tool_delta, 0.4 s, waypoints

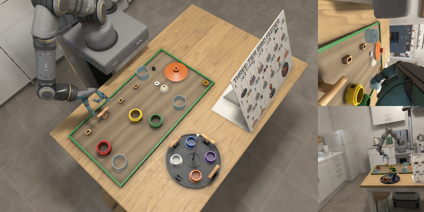R -299 884 480, 48 77 -42, 66 0 75, 47, tips 13 -1 104, 13 80 105, 5 36 62. Base. Camera 1001, -6 88 47, 100 7 0

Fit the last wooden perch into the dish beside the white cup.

R541497538500499500499t500501500i500500500m500500500 B500500500
